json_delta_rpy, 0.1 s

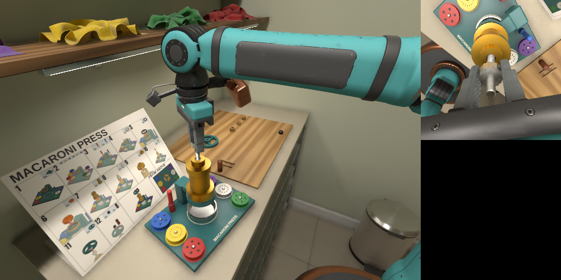R 586 20 267, 0 0 -100, 81 -59 0, 27. Camera 337 404 559, 41 -75 -52, -89 -46 -4

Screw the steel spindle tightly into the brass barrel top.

{"arm": {"rotation": {"roll": 0.0, "pitch": 0.0, "yaw": -10.2}, "grip": 0.00}}
